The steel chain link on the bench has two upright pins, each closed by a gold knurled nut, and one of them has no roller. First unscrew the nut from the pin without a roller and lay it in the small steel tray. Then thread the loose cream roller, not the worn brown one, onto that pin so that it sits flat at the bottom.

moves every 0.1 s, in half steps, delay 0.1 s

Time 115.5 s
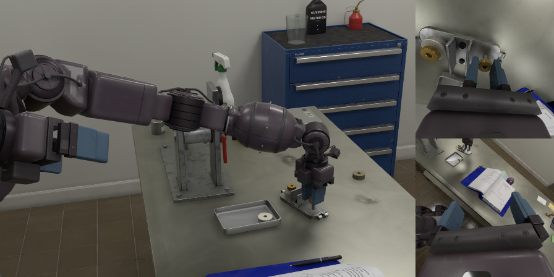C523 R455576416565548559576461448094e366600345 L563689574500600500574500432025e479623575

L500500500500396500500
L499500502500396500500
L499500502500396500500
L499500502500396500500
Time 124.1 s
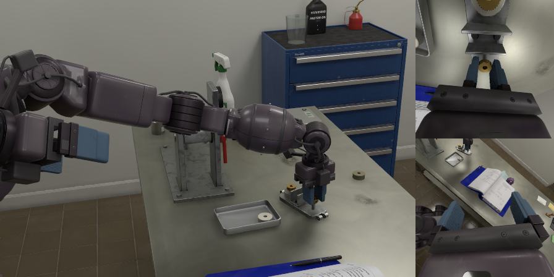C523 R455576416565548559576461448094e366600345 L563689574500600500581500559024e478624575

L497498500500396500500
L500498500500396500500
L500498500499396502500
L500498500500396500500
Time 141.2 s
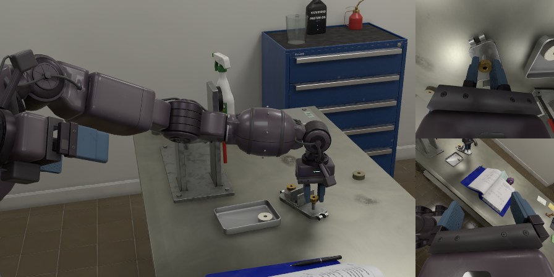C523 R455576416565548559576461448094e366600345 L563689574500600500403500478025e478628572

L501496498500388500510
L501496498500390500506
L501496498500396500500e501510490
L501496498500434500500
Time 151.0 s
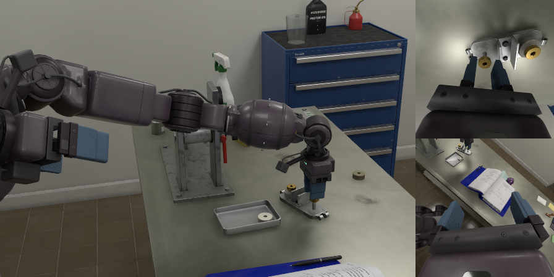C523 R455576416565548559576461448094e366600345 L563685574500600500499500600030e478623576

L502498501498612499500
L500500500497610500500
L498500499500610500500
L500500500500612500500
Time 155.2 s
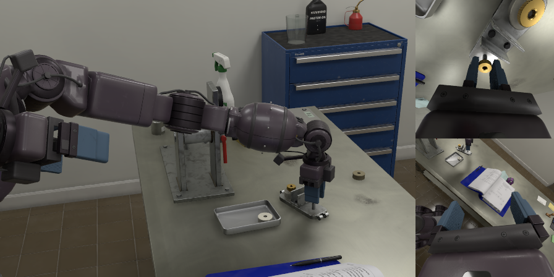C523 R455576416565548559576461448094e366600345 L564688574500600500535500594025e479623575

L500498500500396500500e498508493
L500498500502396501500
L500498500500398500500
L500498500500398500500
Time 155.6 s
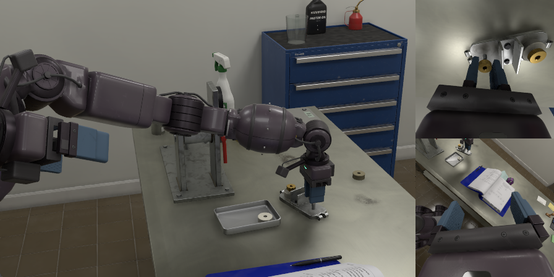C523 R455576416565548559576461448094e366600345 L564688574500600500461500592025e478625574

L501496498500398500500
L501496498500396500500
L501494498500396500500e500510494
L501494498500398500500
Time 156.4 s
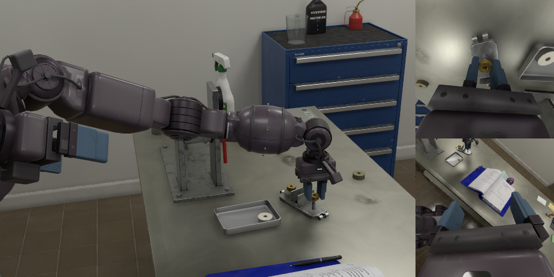C523 R455576416565548559576461448094e366600345 L564687574500600500405500470025e478627573

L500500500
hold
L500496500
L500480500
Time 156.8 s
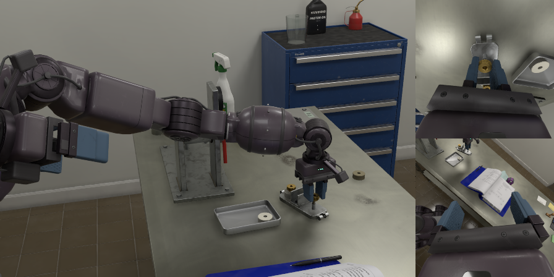C523 R455576416565548559576461448094e366600345 L564687574500600500406500466025e478627573

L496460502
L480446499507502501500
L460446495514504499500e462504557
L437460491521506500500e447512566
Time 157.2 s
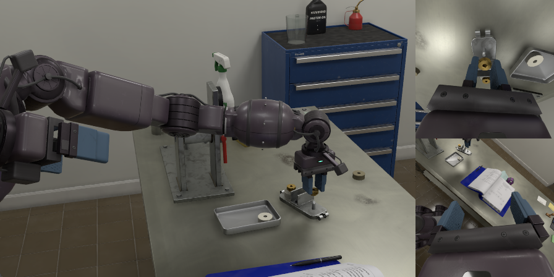C523 R455576416565548559576461448094e366600345 L561678574500600504406502467022e473626582

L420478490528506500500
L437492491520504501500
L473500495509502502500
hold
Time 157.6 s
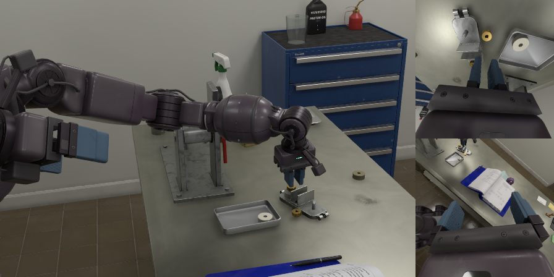C523 R454576416565548559576461448094e366600345 L548673572502598519404507471016e465627591

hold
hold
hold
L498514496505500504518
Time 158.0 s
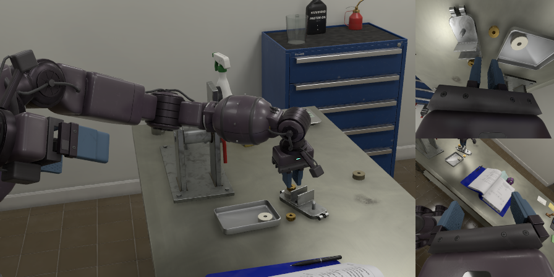C523 R455576416565548559576461448094e366600345 L548674572501598520404507471016e465627591

L498532490509502508500
L496548486512504510500
L496554486515504510500
L496548486515502510500
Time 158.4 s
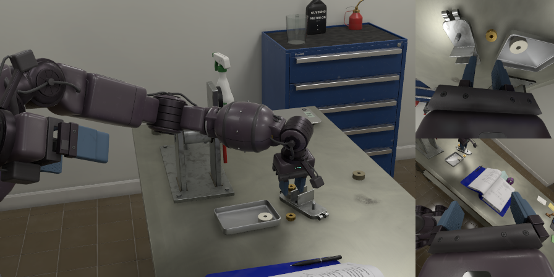C523 R455576416565548559576461448094e366600345 L547681570496596527404503473034e468630585

L498534490511502509500
L498516493
L498504499
hold
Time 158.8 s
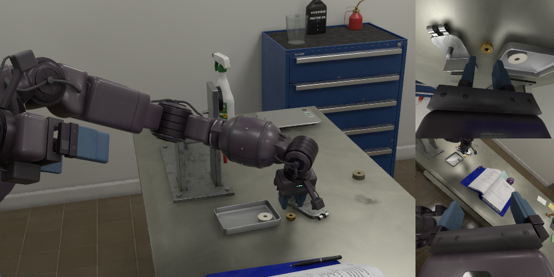C523 R455576416565548559576461448094e366600345 L547687568491594533403500475034e470632582

hold
L500512500
L500524500
L500530500
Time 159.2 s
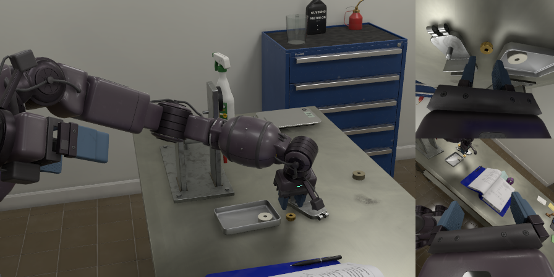C523 R455576416565548559576461448094e366600345 L547689568491594533403500475034e470633581

L500530500
L500528500
L500524500501500498500
L500514500
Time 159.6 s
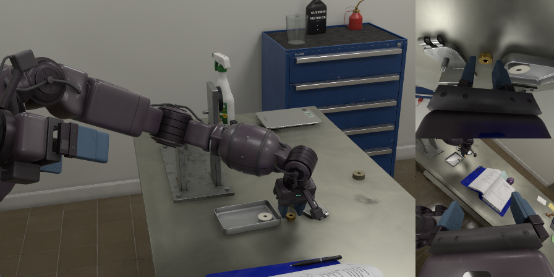C523 R455576416565548559576461448094e366600345 L547696569491594533403500475034e470635579

L500506500
hold
L500500500500500500480
hold
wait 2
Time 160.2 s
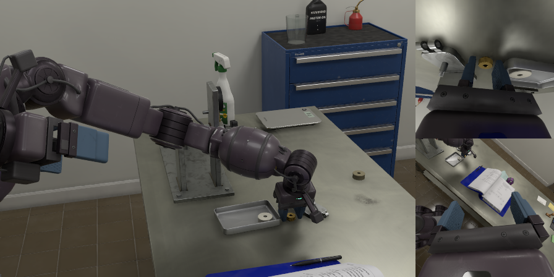C523 R455576416565548559576461448094e366600345 L547696569492594533403500475034e470635579

hold
hold
hold
hold
L500476500
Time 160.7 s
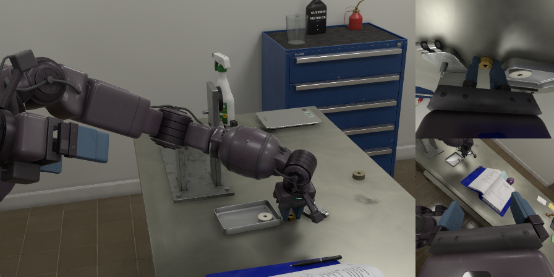C523 R455576416565548559576461448094e366600345 L547696569492594533403500475025e470635579

L497450500
L483434499
L460438495e475488545
L428456492
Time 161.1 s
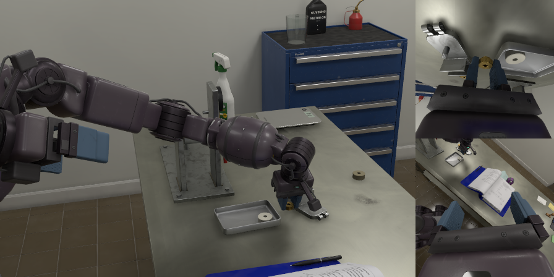C523 R455576416565548559576461448094e366600345 L541683568492594533403501475025e467631586

L403478488e444490570
L390496488e442482569
L391508487e444488557
L411514488
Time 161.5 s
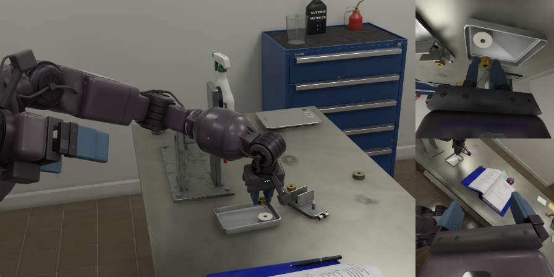C523 R455576416565548559576461448094e366600345 L521682565493594534403501475025e455629600

L437512491
L467508496
hold
L501500498499500502500
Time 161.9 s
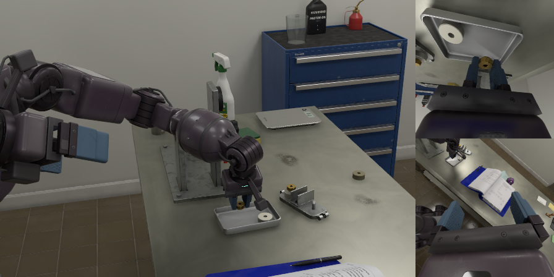C523 R455576416565548559576461448094e366600345 L513684565492594533403501475025e450629604

L501500498
hold
Le510476506
Le521454510
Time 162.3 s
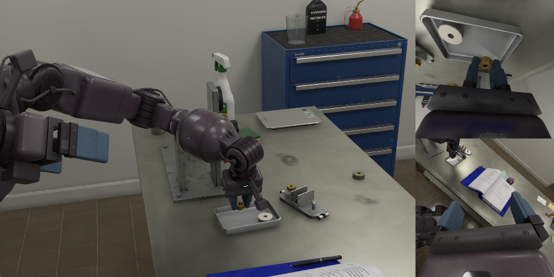C523 R455576416565548559576461448094e366600345 L513684564492594533403500475025e451628604

L500500500e525444511
Le525446508
Le523446507
Le524446502
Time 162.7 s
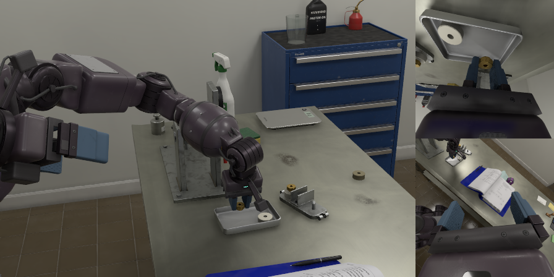C523 R455576416565548559576461448094e366600345 L513684564492594533403500475025e456616606

L499500502e521456500
Le511476499
hold
hold
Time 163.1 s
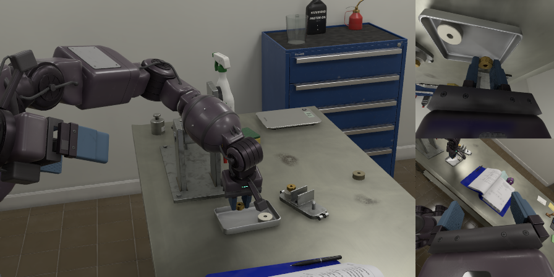C523 R455576416565548559576461448094e366600345 L513684564492594533403500475025e459610606

hold
L504518501
L507536504502498501500
L506544502
L504540501500500500500
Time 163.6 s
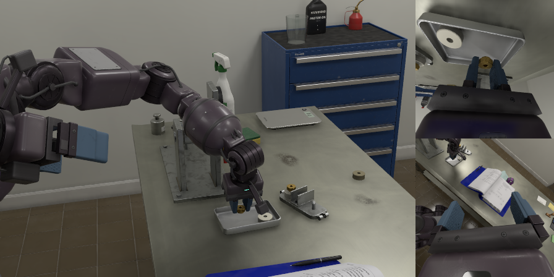C523 R455576416565548559576461448094e366600345 L514690565491594534403500474025e459615604

L500530500
L500520500500500500510
L500510500500500500508
hold
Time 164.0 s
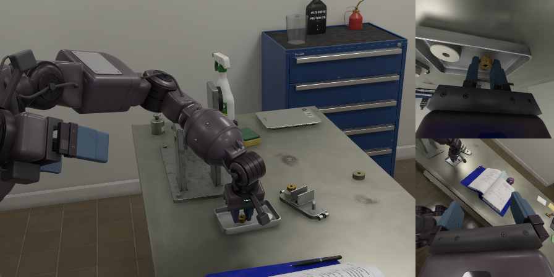C523 R455576416565548559576461448094e366600345 L514695565491594533403500474025e459618603

hold
hold
hold
hold
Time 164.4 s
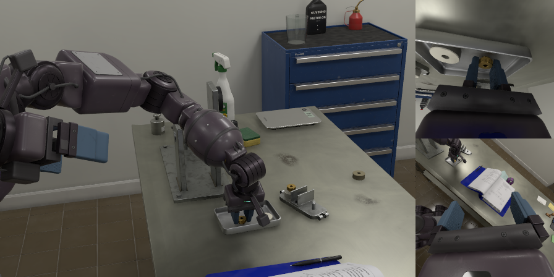C523 R455576416565548559576461448094e366600345 L514695565491594533403500474033e459618603

hold
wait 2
L506480500
L516460500500500500510
L546462502503502500500
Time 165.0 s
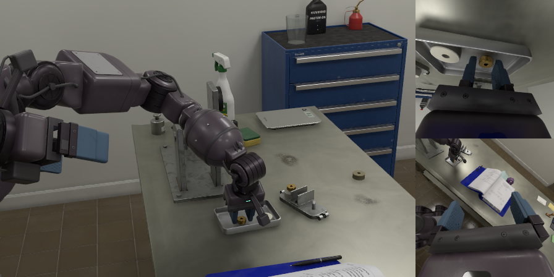C523 R455576416565548559576461448094e366600345 L515692565491594533403500474033e460615603

L571480502504506501500
L572494501504506501500
L555500500504504501500
L528500500
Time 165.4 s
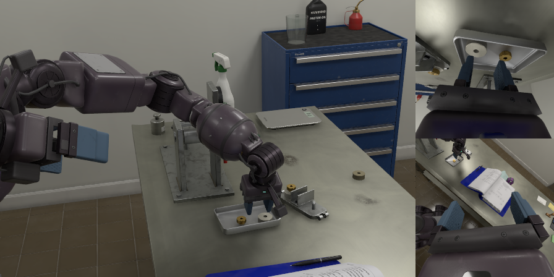C523 R455576416565548559576461448094e366600345 L528688565491593536403500477043e466618596

L508500499
hold
hold
L500502500
L499506502500502500500
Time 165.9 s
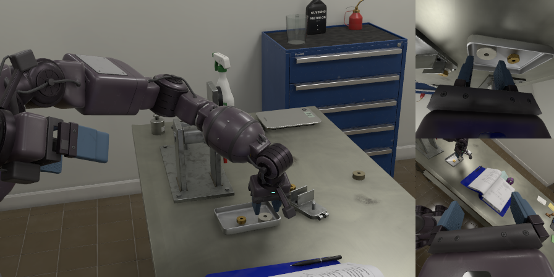C523 R455576416565548559576461448094e366600345 L530688565491593537403500477043e467618595

L499512502
L499512502498502499500
L500512500498502499500
L500510500500502500500
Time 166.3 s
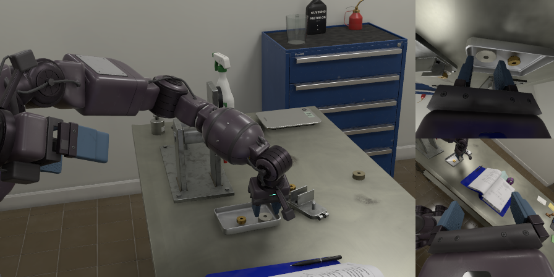C523 R455576416565548559576461448094e366600345 L530690565492593536402500479043e466619595

L500510500
L500512500
L500512500
L500512500
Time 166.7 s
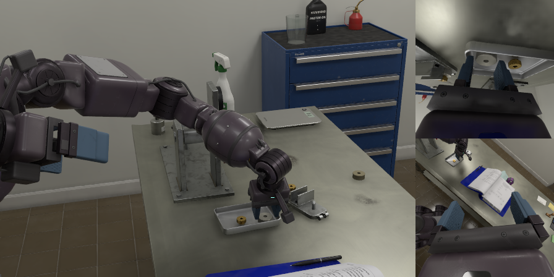C523 R455576416565548559576461448094e366600345 L530693565492593537402500480043e466620594

L500510500
L500510500
L500508500
hold
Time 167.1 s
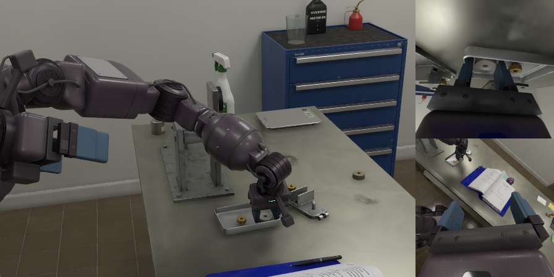C523 R455576416565548559576461448094e366600345 L530695565492593537402500480043e466622594

hold
hold
L500500500500500500488
hold
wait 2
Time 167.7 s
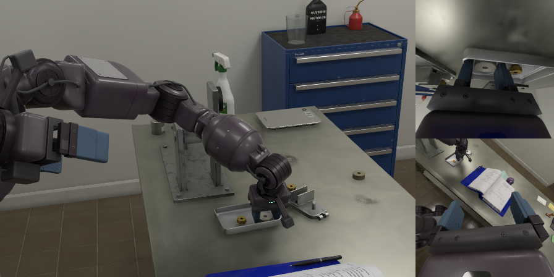C523 R455576416565548559576461448094e366600345 L530695565492593537402500480039e466622593

hold
hold
L500488500
L500466500
L507446501500498500500
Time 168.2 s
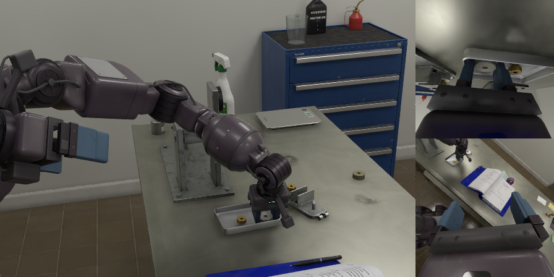C523 R455576416565548559576461448094e366600345 L530694565492593537402500480039e466620594

L519434503500494500500
L540434505500488500500
L567438507500482500500
L584444508500478500500
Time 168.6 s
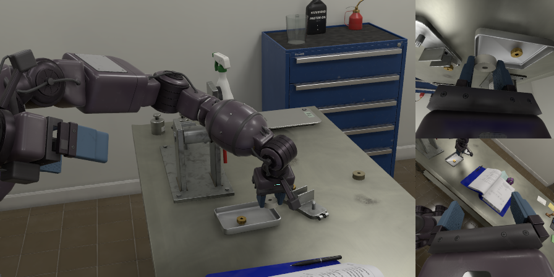C523 R455576416565548559576461448094e366600345 L539678566489593535404500471039e471615592

L591448506500476500500
L590452508500476500500
L584454508501478498500
L576458509503480500500
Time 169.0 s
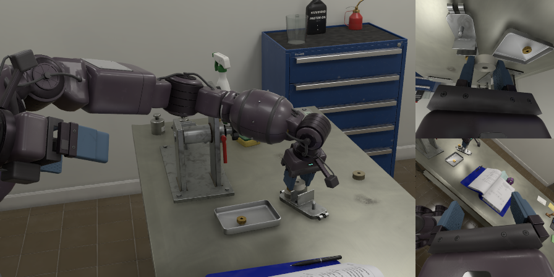C523 R455576416565548559576461448094e366600345 L557668568483593532411499455039e482613576

L564464507503484500500
L547474503501488498500
L524486502
hold
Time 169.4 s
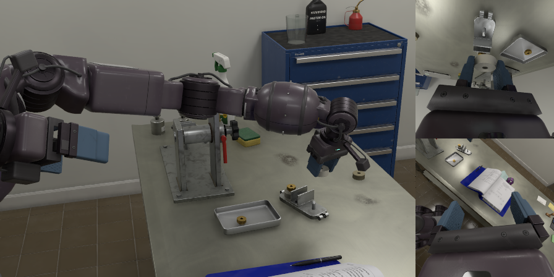C523 R455576416565548559576461448094e366600345 L567662569480593531416499446039e490608560

hold
hold
R501502498 L501502498
R500512500e500512500 L500512500e501508498
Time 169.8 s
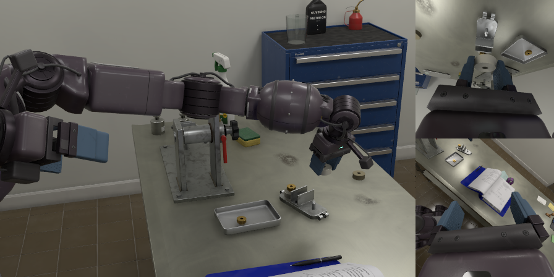C523 R455576416565548559576461448094e366600345 L567662569480593531415500447039e490608560

R500528500e500526500 L500528500502500501500e502518501
R502544501e500542497 L500546500e503532505
R504556498e501550496 L500556500e503542505
R503556497e501552496 L500556500e503544505
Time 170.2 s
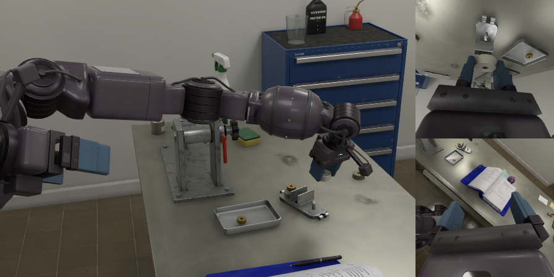C523 R455585416565548559576462448094e366608344 L567671569479593532415500447039e491614561

R500548500502500501500e504548495 L499550502e504540508
R500540500e505540494 L500540500500500500500e502534513
R501538498e506540492 L500538500e503534515
R500538500e509540492 L500538500e503532518
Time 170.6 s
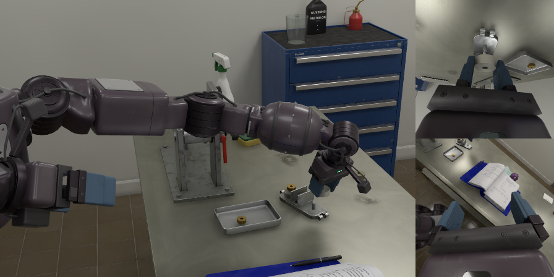C523 R455594416565548559576462447094e367618343 L567680569480592532415500447039e492623563

R499530502e513536490 L500532500e503526524
R497514503498500499500e513524490 Le502514525
R496500502 L500500500498500499500
hold
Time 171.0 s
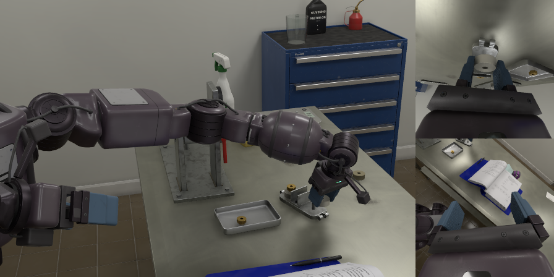C523 R455599416565548559576462448094e369623341 L567685569480593532415500447039e492626568

L497498500
hold
hold
L499502502
